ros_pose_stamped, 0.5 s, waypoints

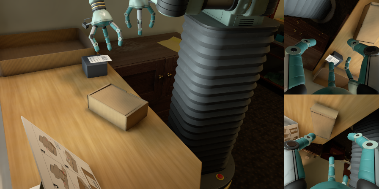R 577 11 1078, -17 49 -86, -93 -37 -2, 95, tips 0 -55 146, 48 28 147, -48 28 146. L 432 -25 1146, -10 -3 -99, 27 96 -5, 93, tips 0 55 147, 47 -27 147, -47 -28 147. Base. Camera 723 980 1482, -26 -79 -55, -96 27 6
right_pose: {position: {x: 0.5771, y: 0.0110, z: 1.0777}, orientation: {x: -0.800, y: 0.538, z: 0.216, w: 0.159}}
right_gripper: {position: 0.0946}
right_thumb: {thumb_x: 0.0000, thumb_y: -0.0553, thumb_z: 0.1464}
right_index: {index_x: 0.0479, index_y: 0.0279, index_z: 0.1470}
right_middle: {middle_x: -0.0477, middle_y: 0.0278, middle_z: 0.1464}
left_pose: {position: {x: 0.4319, y: -0.0246, z: 1.1455}, orientation: {x: -0.135, y: -0.989, z: 0.020, w: 0.047}}
left_gripper: {position: 0.0931}
left_thumb: {thumb_x: 0.0000, thumb_y: 0.0547, thumb_z: 0.1467}
left_index: {index_x: 0.0469, index_y: -0.0269, index_z: 0.1467}
left_middle: {middle_x: -0.0472, middle_y: -0.0278, middle_z: 0.1469}
base: {forward: 0.0000, left: 0.0000, turn_left: 0.000}

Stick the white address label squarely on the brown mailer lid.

right_pose: {position: {x: 0.5813, y: 0.0394, z: 1.0368}, orientation: {x: -0.809, y: 0.373, z: 0.149, w: 0.428}}
right_gripper: {position: 0.0939}
right_index: {index_x: 0.0477, index_y: 0.0277, index_z: 0.1470}
right_middle: {middle_x: -0.0482, middle_y: 0.0275, middle_z: 0.1464}
left_pose: {position: {x: 0.4322, y: -0.0245, z: 1.1457}, orientation: {x: -0.135, y: -0.989, z: 0.021, w: 0.048}}
left_gripper: {position: 0.0935}
left_thumb: {thumb_x: 0.0000, thumb_y: 0.0553, thumb_z: 0.1470}
left_index: {index_x: 0.0474, index_y: -0.0269, index_z: 0.1467}
left_middle: {middle_x: -0.0476, middle_y: -0.0279, middle_z: 0.1469}
base: {forward: -0.0002, left: -0.0001, turn_left: 0.000}
